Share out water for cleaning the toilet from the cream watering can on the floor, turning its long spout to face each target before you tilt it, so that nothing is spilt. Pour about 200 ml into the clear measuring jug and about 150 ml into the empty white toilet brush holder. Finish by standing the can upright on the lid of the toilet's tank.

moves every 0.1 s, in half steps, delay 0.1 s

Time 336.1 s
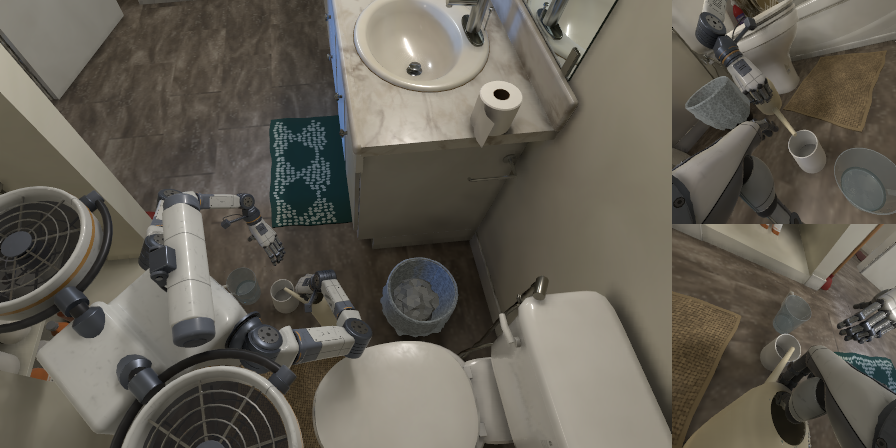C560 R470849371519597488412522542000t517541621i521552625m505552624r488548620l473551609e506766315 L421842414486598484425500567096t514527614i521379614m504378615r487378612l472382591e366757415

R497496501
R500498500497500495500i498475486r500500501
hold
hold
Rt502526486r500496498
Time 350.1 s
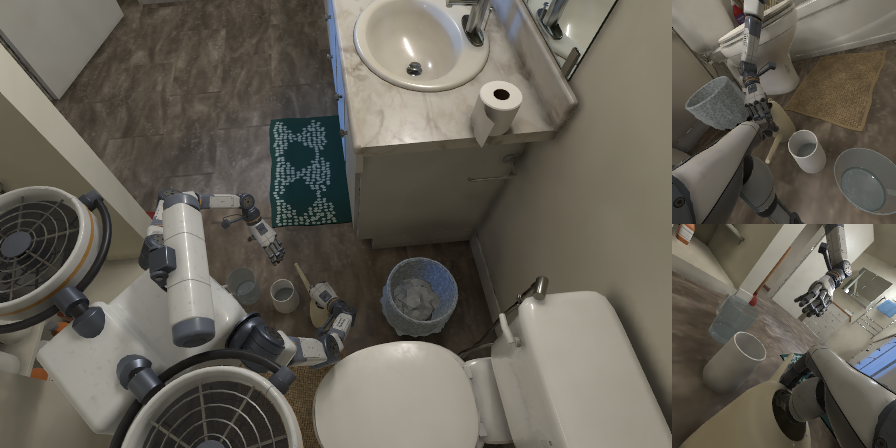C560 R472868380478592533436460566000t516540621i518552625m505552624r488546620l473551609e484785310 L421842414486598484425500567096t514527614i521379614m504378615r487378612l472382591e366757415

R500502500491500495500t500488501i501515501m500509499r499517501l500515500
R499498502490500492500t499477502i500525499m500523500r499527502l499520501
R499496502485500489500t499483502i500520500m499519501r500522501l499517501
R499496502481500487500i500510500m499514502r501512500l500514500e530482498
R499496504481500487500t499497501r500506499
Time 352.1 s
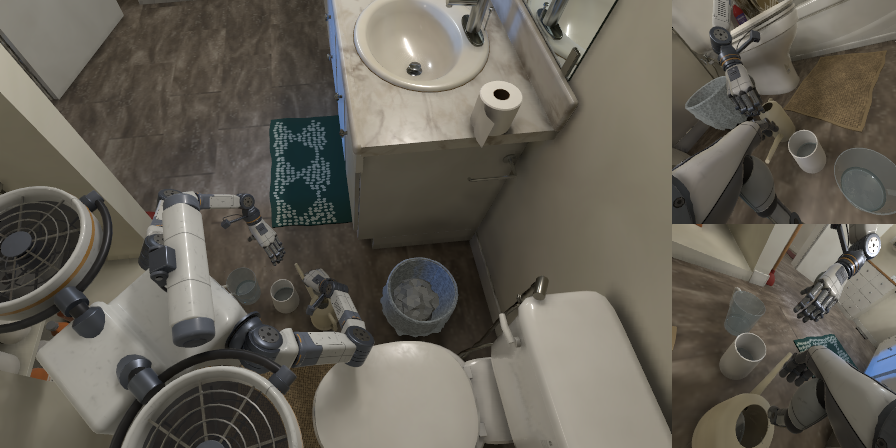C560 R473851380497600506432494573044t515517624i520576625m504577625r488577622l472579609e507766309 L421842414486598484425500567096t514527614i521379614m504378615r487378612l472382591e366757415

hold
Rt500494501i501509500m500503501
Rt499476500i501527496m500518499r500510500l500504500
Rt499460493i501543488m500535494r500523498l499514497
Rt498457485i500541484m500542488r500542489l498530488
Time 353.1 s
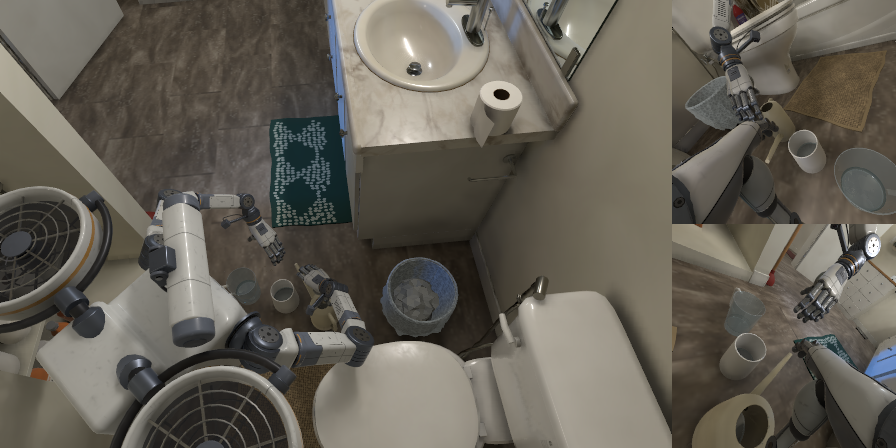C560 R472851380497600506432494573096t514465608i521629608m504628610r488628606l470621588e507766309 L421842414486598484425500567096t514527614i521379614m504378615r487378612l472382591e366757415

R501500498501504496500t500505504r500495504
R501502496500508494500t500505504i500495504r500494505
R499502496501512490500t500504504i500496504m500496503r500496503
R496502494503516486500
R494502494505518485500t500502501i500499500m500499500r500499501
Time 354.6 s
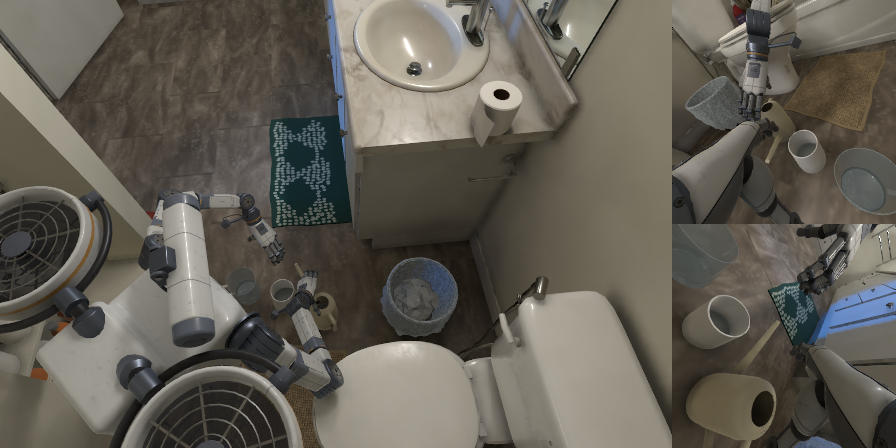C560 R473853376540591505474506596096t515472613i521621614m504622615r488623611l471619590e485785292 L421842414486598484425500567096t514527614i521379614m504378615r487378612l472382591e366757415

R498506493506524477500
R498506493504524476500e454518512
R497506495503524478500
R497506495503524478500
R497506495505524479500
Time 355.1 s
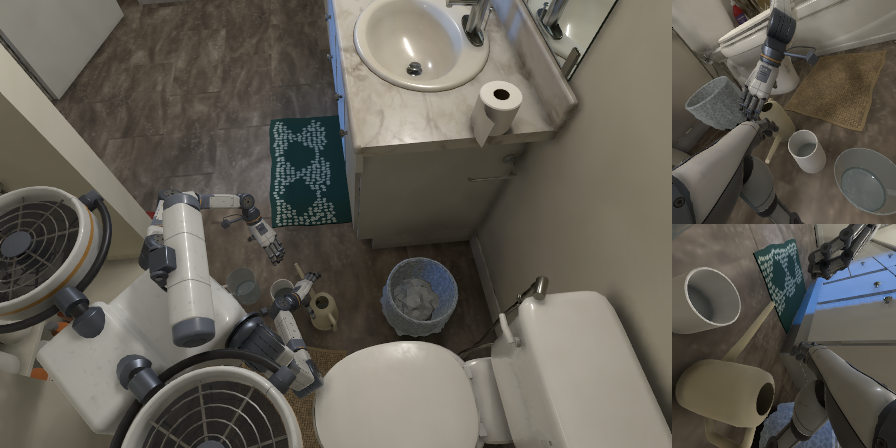C560 R473854373560580495502504600096t515472613i521621614m504622615r488623611l471619590e471791293 L421842414486598484425500567096t514527614i521379614m504378615r487378612l472382591e366757415

R497504495504520482500
R497502497502514488500
R499502497501508492500
hold
R500500500
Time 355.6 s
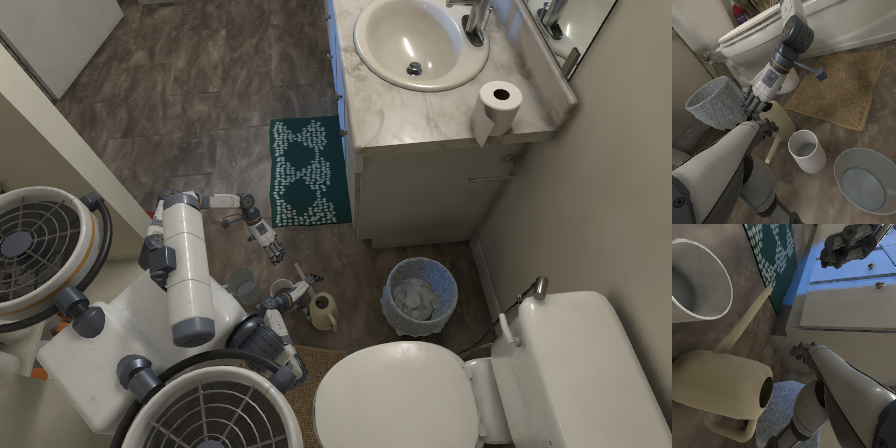C560 R473855372569571487518500598096t515472613i521621614m504622615r488623611l471619590e462793297 L421842414486598484425500567096t514527614i521379614m504378615r487378612l472382591e365757415

hold
hold
R503510499t500502501r500497502l500498503
R504524499t500509505i500496502m500497501
R506540500t500503502i500499501m500499501
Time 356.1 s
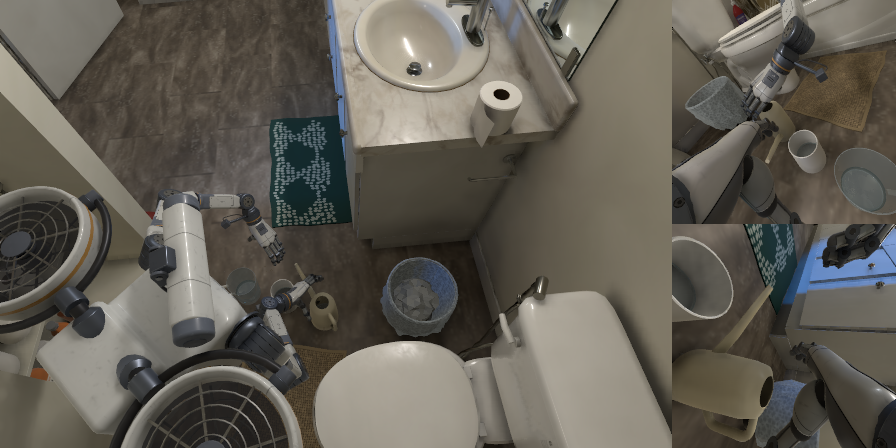C560 R473856371570571487519500598096t515472614i521621614m504622615r488623612l471619591e462793298 L421842414486598484425500567096t514527614i521379614m504378615r487378612l472382591e365757415

R508550501t500511505i500494503m500496501
R509554499t500498499i500500501m500499502l500501499
R509552499t500504501i500498501m500499500
R506544500t500494497i500503499m500502500
R506534500i500501499m500500501
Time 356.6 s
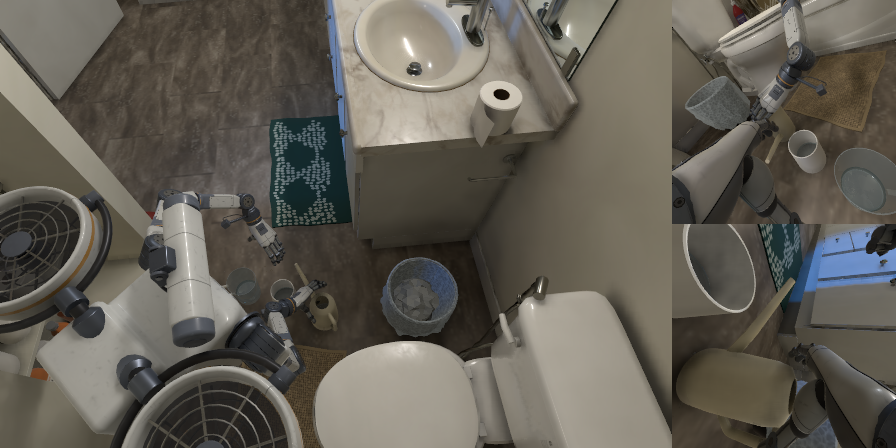C560 R475869371570570487519500598096t515479617i521618616m504619617r488620613l472615594e460793304 L421842414486598484425500567096t514527614i521379614m504378615r487378612l472382591e365757415

R504526499i500501500m500500501
R503522499
R503512499
hold
hold
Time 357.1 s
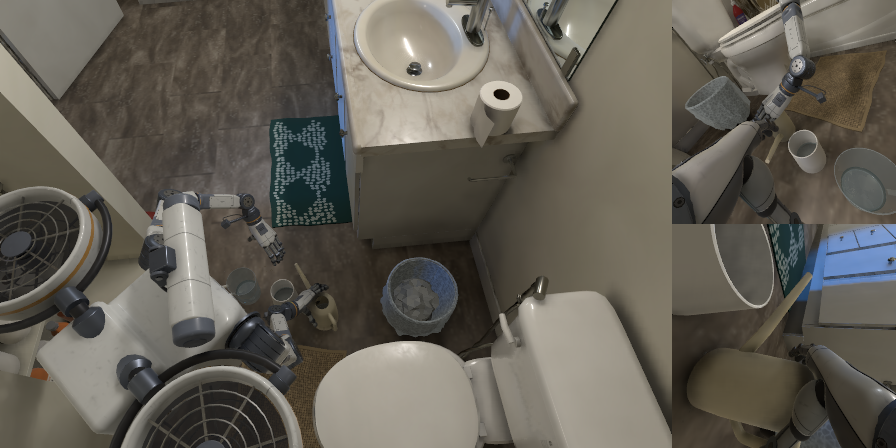C560 R477876371570571487519500598096t515475615i521619616m504620617r488620613l472615594e458792309 L421842414486598484425500567096t514527614i521379614m504378615r487378612l472382591e365757415

hold
Rt500502502i500494504m500494504r500495503l500495504
Rt500505503
Ri500494504r500496503l500495504
Ri500493504m500494503r500496503l500491506
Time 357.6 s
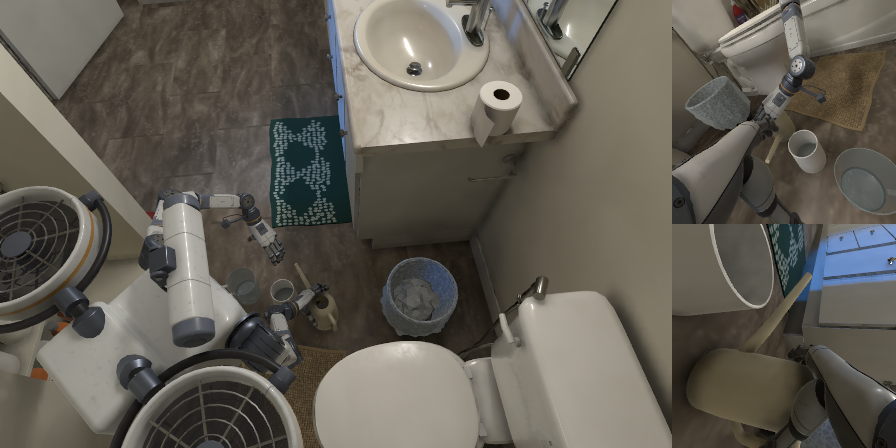C560 R477876371569571487519500598096t515476616i521616618m504617619r488618615l472612597e458792309 L421842414486598484425500567096t514527614i521379614m504378615r487378612l472382591e366757415

Rt500502501i500493504m500495503r500496503
Rt500502501i500493503m500495503r500495503
Rt500502501i500494502m500495502r500495503l500496502
Rt500503502i500499501m500495502r500495503l500496502
Rt500504503i500502500m500495501r500495502
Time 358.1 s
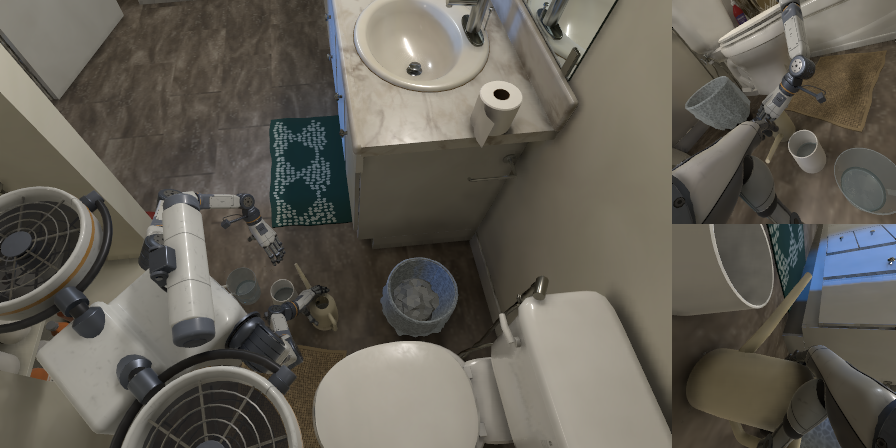C560 R477876371570571487519500598096t515481619i521606624m504608624r488610620l472601604e458792309 L421842414486598484425500567096t514527614i521379614m504378615r487378612l472382591e366757415

Rm500496500r500494501l500502499
Rt500505503m500495500r500495500l500499501
Rt500507503m500501500r500495500
Rr500495500
Rt500506502i500496501m500497500l500501499
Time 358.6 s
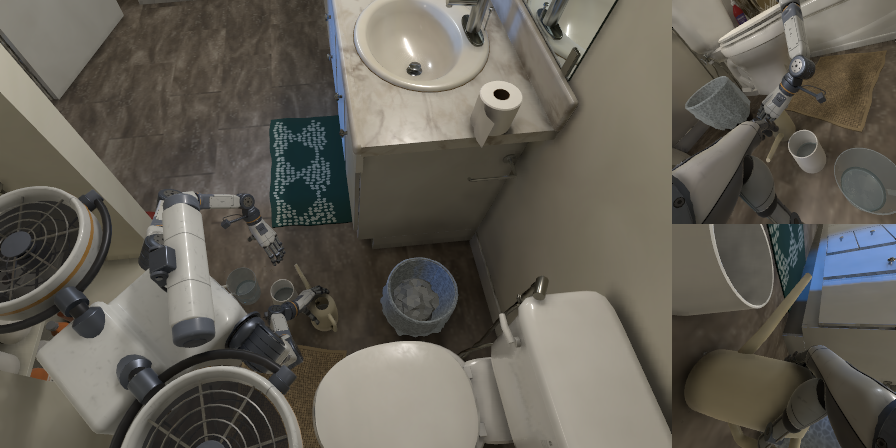C560 R477876371570571487519500598096t515486623i521606624m504603625r488602622l472598606e458792309 L421842414486598484425500567096t514527614i521379614m504378615r487378612l472382591e366757415

Rt500516503i500490503m500493500
Rt500527504i499485504m500490500r500496501
Rt500531504i499485503r500495501
Rt500533503i499483503m500489500l499501500
Rt500532503l499500500
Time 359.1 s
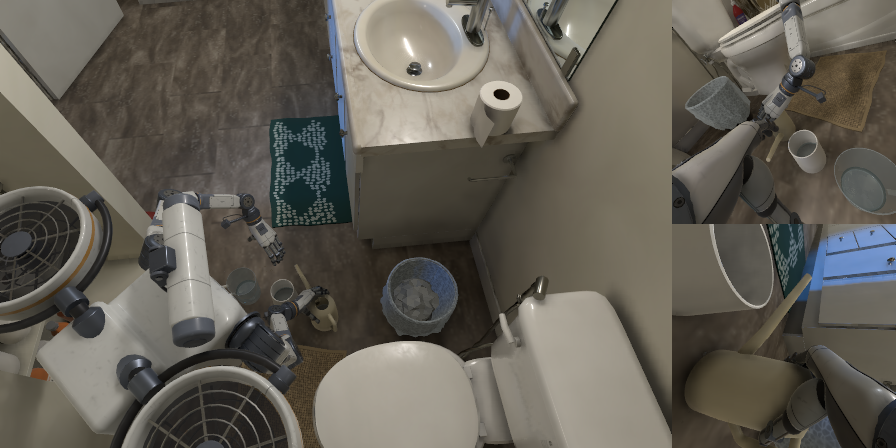C560 R477876371570571487519500598095t515491624i521602626m504601625r488599622l473595607e458792309 L421842414486598484425500567096t514527614i521379614m504378615r487378612l472382591e366757415

Rt500531503m500488500
Ri500486503
hold
R499496502 L500496500
R500488500e504488501 L500488500e501486503
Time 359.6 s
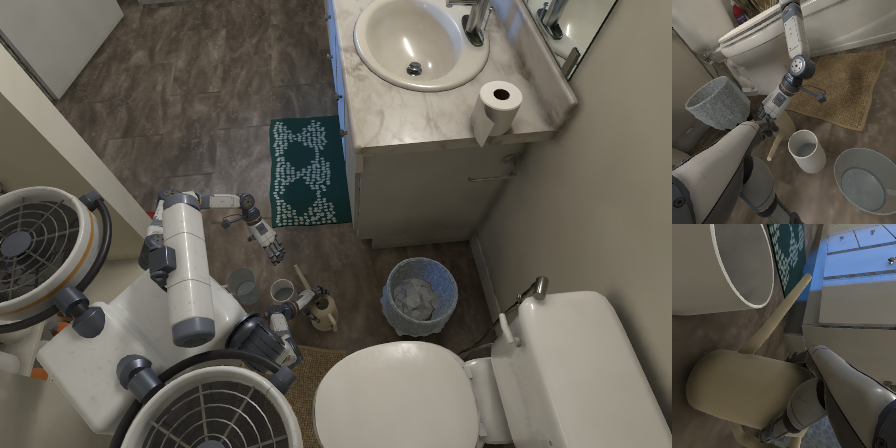C560 R477876371570571487519500598093t515493624i521601626m504600625r488598622l472595607e458792309 L421842414486598484425500567096t514527614i521379614m504378615r487378612l472382591e366757415

R500478500e503476503 L500480500e502476501
R501470503e499468502 L500472500e502470501
R499462502e498464499 L500466500e500464500
R497456501t498529503m500489501r500496500e501460496 L500458500e500458500
R500450500e505460491 L500452500e496454501
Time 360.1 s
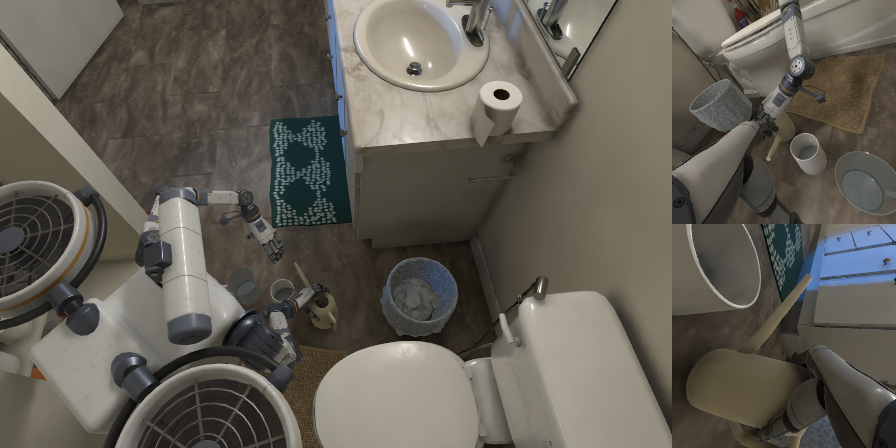C560 R477869371569571487518500598092t516493625i521601626m504600625r488598622l472595607e458786309 L421836414486598484425500567096t514527614i521379614m504378615r487378612l472382591e366750416

R500448500e506460489 L500450500e496454501
R500452500e503460492 L500454500e497456501
R500458500t497528503r501495501e501460496 L500458500e500460500
R500462500e500460500 L500462500e500462500
R500460500e500460500 L500462500e500462500
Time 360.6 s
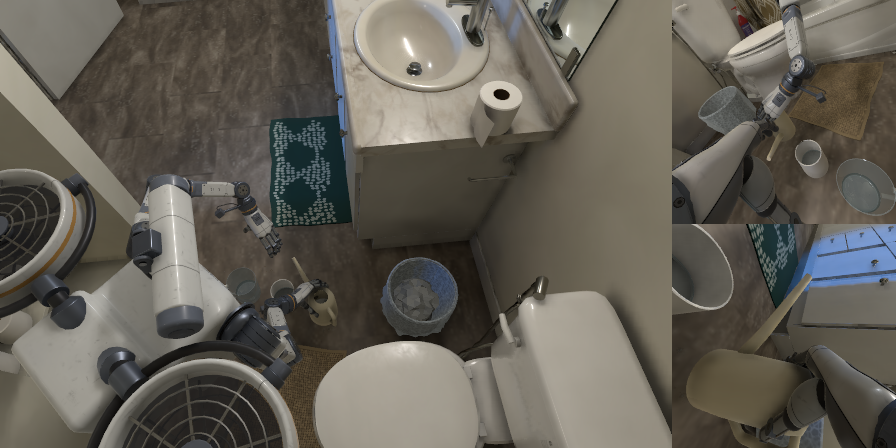C560 R477856371569571487518500598093t516493625i521601626m504600625r487598622l472595607e459775307 L421823414486598484425500567096t514527614i521379614m504378615r487378612l472382591e365738416

R499460502e500460500 L500462500e503462499
R500462500e499460502 L500464500e503464499
R500458500e500460500 L500462500e500460500
R500458500e500458500 L500460500e500458500
R500458500e501460498 L500458500e500458500
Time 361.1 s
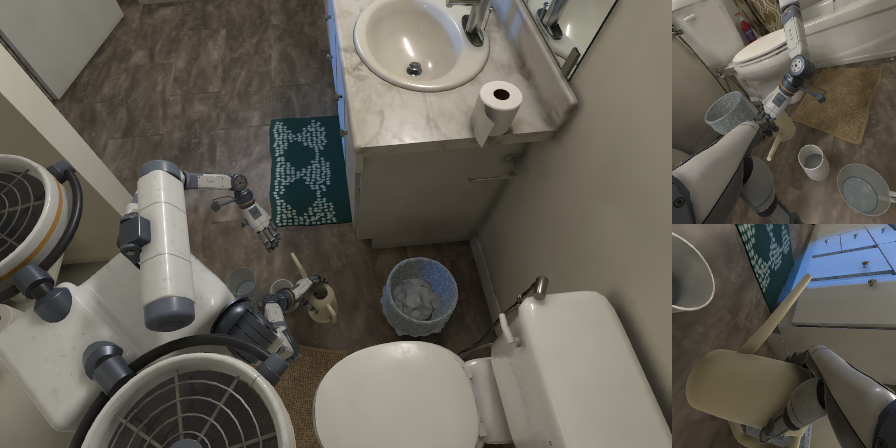C560 R477846371569571487518500598093t515493625i521601626m504600626r488598622l472595607e459764307 L421812414486598484425500567096t514527614i521379614m504378615r487378612l472382591e365728416

R499458502e501460498 L500460500e500460500
R500460500e500460500 L500462500e500462500
R498462499e500460500 L500462500e501462498
R498460499e500460500 L500462500e500462500
R500458500e501460498 L500460500e500460500
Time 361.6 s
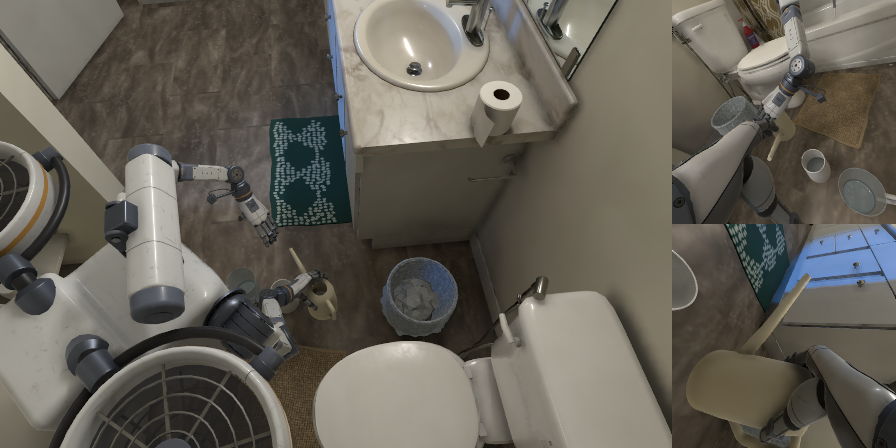C560 R477835371569571487519500598093t515493625i521601626m504600626r488598622l472595607e459753307 L421801414486598484425500567096t514527614i521379614m504378615r487378612l472382591e365717416

R500458500e501460498 L500460500e500460500
R500460500e500460500 L500462500e500460500
R500460500e500460500 L500460500e500460500
R499458502e501460498 L500458500e500460500
R499460502t498527503i499486503e498460499 L500462500e500460500
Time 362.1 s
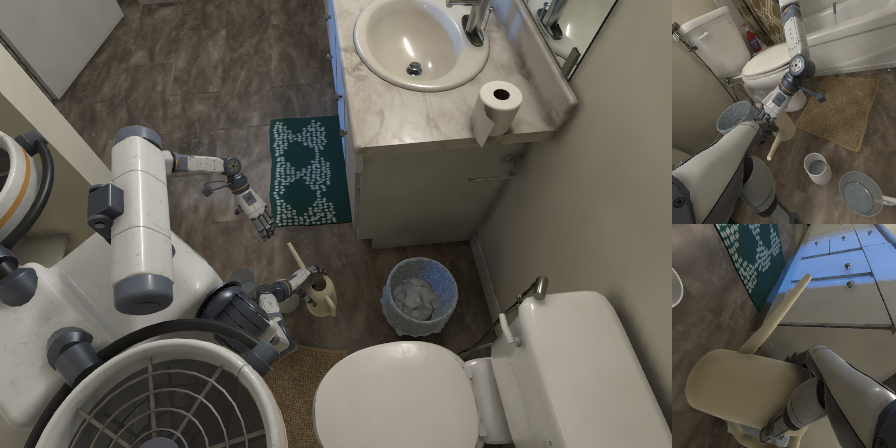C560 R477824371569571487519500598093t515493625i521601626m504600626r488598622l472595607e459743307 L421791414486598484425500567096t514527614i521379614m504378615r487378612l472382591e365706416

R500458500e501460498 L500460500e500460500
R500460500e501460498 L500460500e500460500
R500462500e500460500 L500462500e500462500
R500460500e500462500 L500462500e500462500
R500458500e501460498 L500460500e500460500
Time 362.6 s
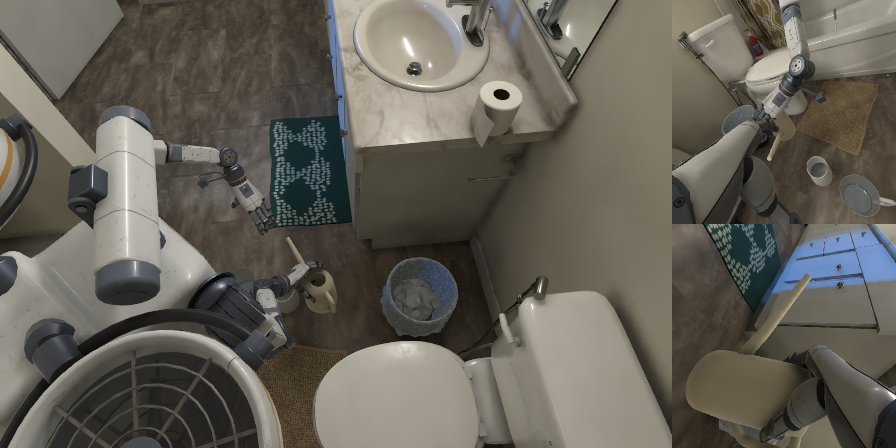C560 R477813371569571487519500598093t515493624i521601626m504600626r488597622l472595607e459732307 L421780414486598484425500567096t514527614i521379614m504378615r487378612l472382591e365695416

R500458500e500460500 L500460500e500460500
R498462499e499460502 L500464500e501462498
R497464501e496458505 L500466500e503464499
R500474500e494460511 L500474500e505468497
R499482502e495474509 L500484500e503478499
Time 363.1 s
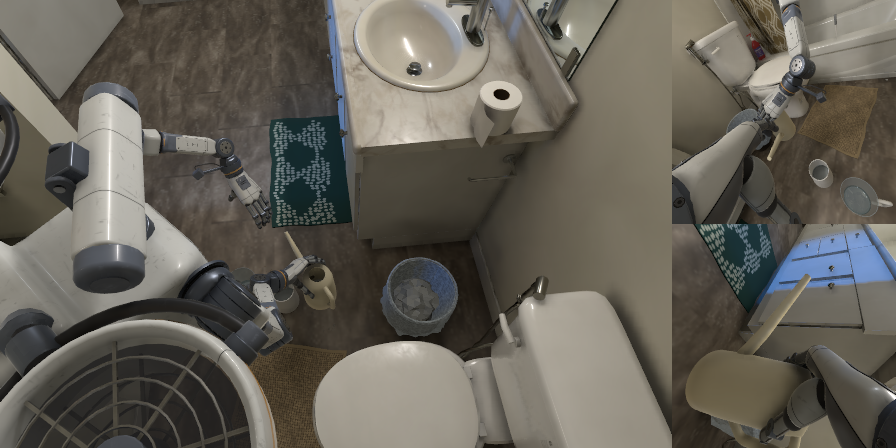C560 R477804371569571487519500598093t515493624i521601626m504600626r488597622l472595607e459721308 L421770414486598484425500567096t514527614i521379614m504378615r487378612l472382591e365685416

R499490502e499488502 L501492498
hold
hold
R500496500
R505486497
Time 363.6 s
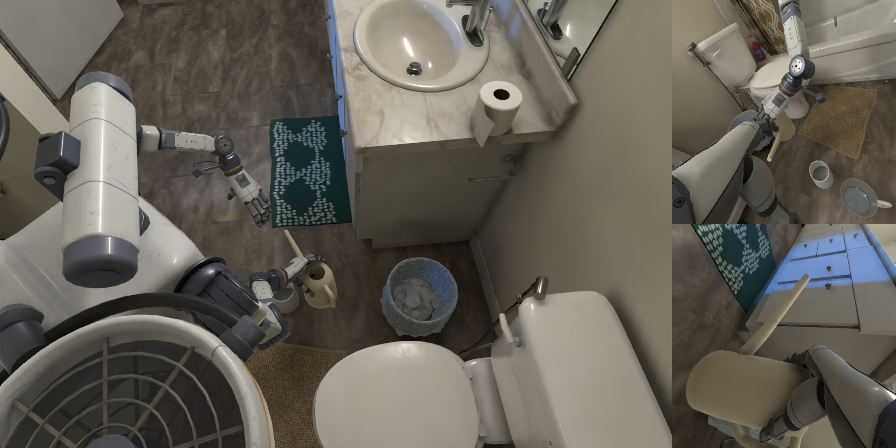C560 R477801371569571487519500598093t515493624i521601626m504600626r488597622l472595607e458717309 L421767414486598484425500567096t514527614i521379614m504378615r487378612l472382591e366682416

R516472495500502500500t497526503i499487502r501496500
R530452491
R542434489500504500500
R553418488500506500500
R557410488501506498500
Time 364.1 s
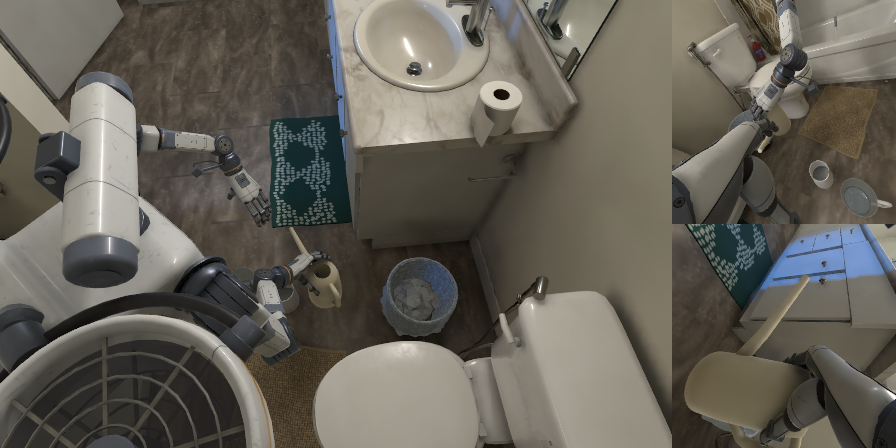C560 R483791369569571486520500598093t514491624i522600626m504598626r488596622l472595607e465717300 L421767414486598484425500567096t514527614i521379614m504378615r487378612l472382591e366682416

R560404486501506498500t499528503i498489502r501496500
R560404486500506500500
R561404489500506500500e552476471
R561404489499506497500t500529504i498490502m500492500e552474478
R560406486499506497500e548474478
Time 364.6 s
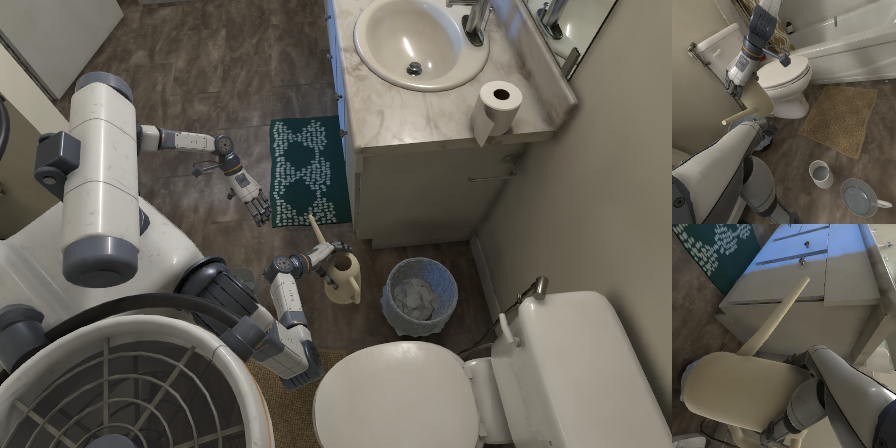C560 R499766366568571482525500597093t514491624i521599626m504597626r488596622l472595607e479712288 L421767414486598484425500567096t514527614i521379614m504378615r487378612l472382591e366682416

R559406482500506500500e546472477
R560408478500506500500e546468477
R559408476501506498500e546464477
R558408471501506498500
R558410465498506499500
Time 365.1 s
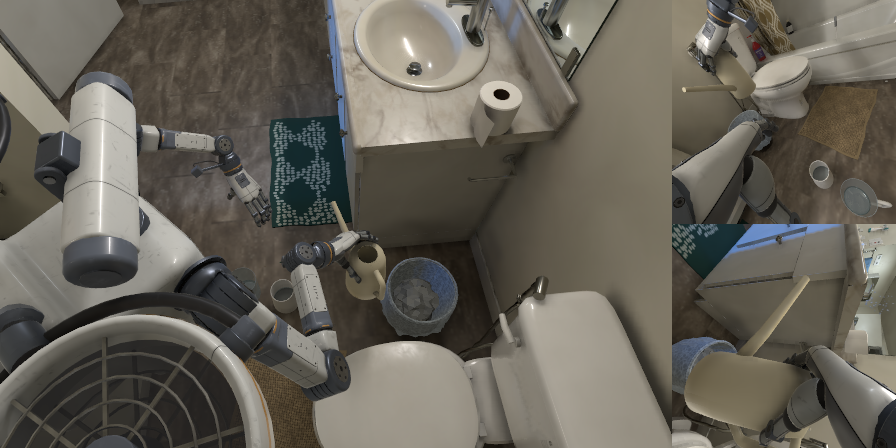C560 R515741360567571479530500595093t515491624i521599626m504598626r488596622l472595607e492704281 L421767414486598484425500567096t514527614i521379614m504378615r487378612l472382591e366682416

R559412463498506499500
R559412463501506498500
R557414462501506498500
R557412462500506500500t499528504i499491502r501495501
R557412462498506499500
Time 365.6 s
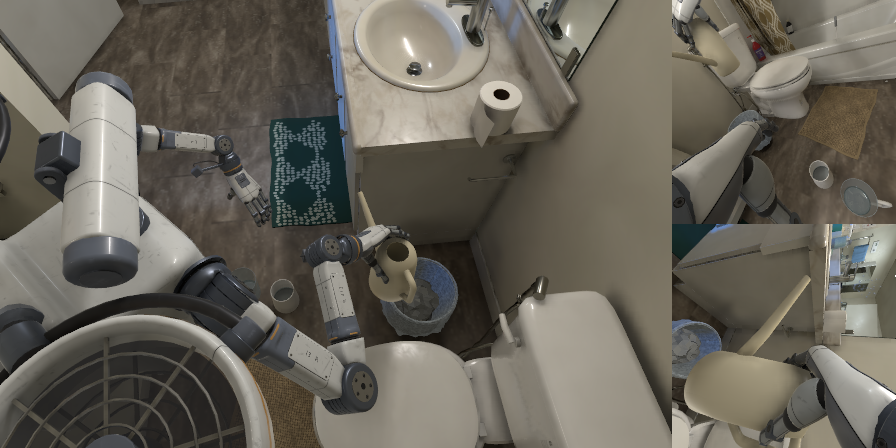C560 R531717350566571475535500594093t515491624i521599626m504598626r488596622l472595607e503689273 L421767414486598484425500567096t514527614i521379614m504378615r487378612l472382591e366682416

R560410461498506499500e531414466
R560412461500506500500m500491500r501496500e523406463
R557416462501506498500e511412461
R550432466
R544444469501504498500e496422473
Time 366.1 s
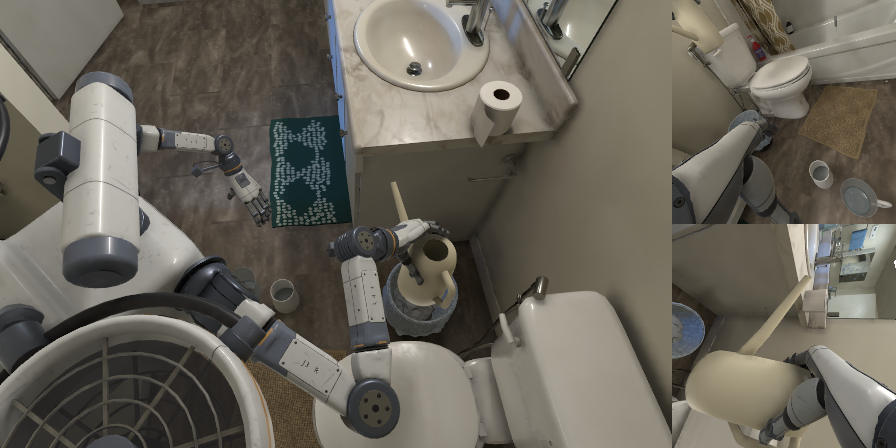C560 R547693340565571472540500592093t516492624i521600626m504599626r488597622l472595607e510666264 L421767414486598484425500567096t514527614i521379614m504378615r487378612l472382591e366682416

R540452476500504500500e496464488
R552450471500504500500e493520496
R572448457501506498500e491540497
R584458446501508498500t497526503m500490500r501495501
R589464448499506497500
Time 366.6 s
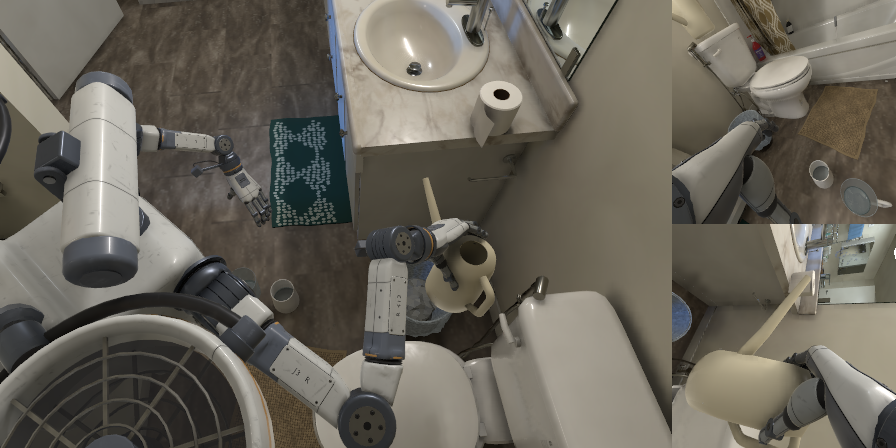C560 R561680330563571469543500590093t516492624i521600626m504599626r488597622l472595607e508661260 L421767414486598484425500567096t514527614i521379614m504378615r487378612l472382591e366682416

R592470447499506497500
R595472445499506497500
R594480447500504500500
R596484448500504500500
R598494449501506498500e508392509
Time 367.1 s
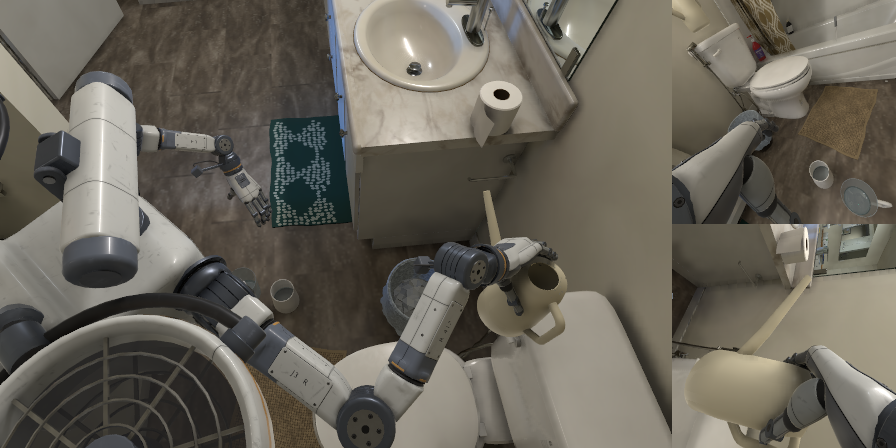C560 R587673316561571466548501588093t515492624i521600626m504599626r488597622l472595607e509657260 L421767414486598484425500567096t514527614i521379614m504378615r487378612l472382591e366682416

R598504449499504497500e509380530
R593512457499502497500e516412552
R582514464501504498500
R565518476501502498500
R550518483
